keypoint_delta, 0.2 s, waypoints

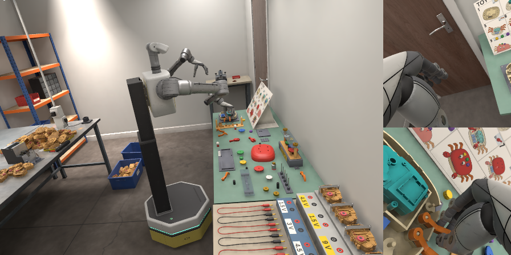R 216 765 1938, 0 95 -30, 100 -1 -6, 6, tips 16 37 134, 26 60 136, 7 59 136, -11 46 60. L 21 430 2253, 0 100 0, -96 0 -28, 104, tips 9 10 133, 25 -112 135, 7 -113 135, -11 -113 131. Base. Camera 807, -6 38 92, 99 15 0

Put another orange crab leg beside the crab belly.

R500500500506500500494500500t499503499i499498499m500498499r500500500 L500500500500501501500500501 B500500500
